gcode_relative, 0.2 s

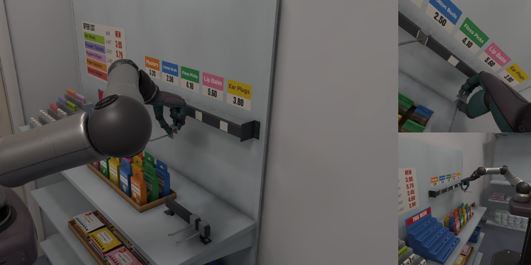R 588 59 254, 22 0 -98, 98 -1 22, 14, tips 15 30 124, 24 59 126, 6 59 125, -10 42 56, -22 42 51. Base. Camera -1 -759 642, 60 71 -37, 77 -64 1

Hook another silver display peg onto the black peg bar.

G91 G1 X14.2 Y28.1 Z33.3 A0.0 B0.0 C0.0 S0.5
